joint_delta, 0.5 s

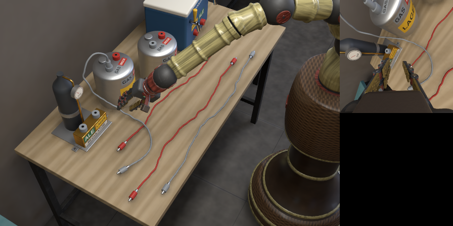R joints -32 33 34 57 -44 33 139, 799 363 206, 59 -7 -80, -78 -29 -55, 39. Torso joints 250. Base. Camera 314 1349 1460, 19 -61 -77, -96 -29 -1

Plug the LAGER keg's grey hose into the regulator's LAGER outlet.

R505574440464817516484500
